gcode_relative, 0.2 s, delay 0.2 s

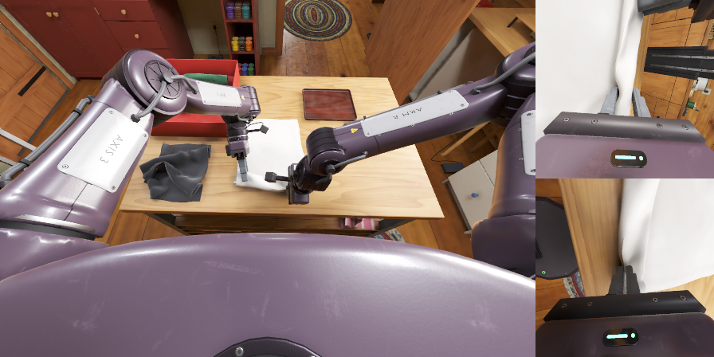R 360 -73 24, 26 14 -95, 96 0 27, 6. L 405 75 32, -75 -15 -64, -65 0 76, 26. Base. Head 0 63. Camera 98 -1 603, 46 0 -89, 0 -100 0

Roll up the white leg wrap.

T1 G91 G1 X-1.5 Y0.0 Z6.6 A0.1 B5.3 C0.0 S5.9
